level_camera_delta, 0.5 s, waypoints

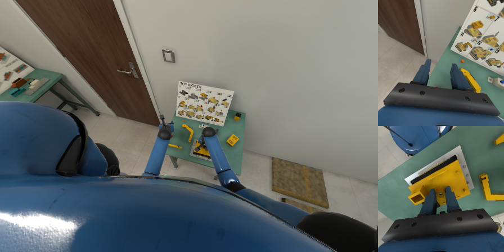R 111 860 316, 0 100 1, -83 0 56, 25. L -154 797 477, -6 65 76, 100 0 8, 50. Base. Camera 933, 0 87 49, 100 0 0

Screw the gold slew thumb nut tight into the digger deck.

R500500500499377500500 L500500500 B500500500
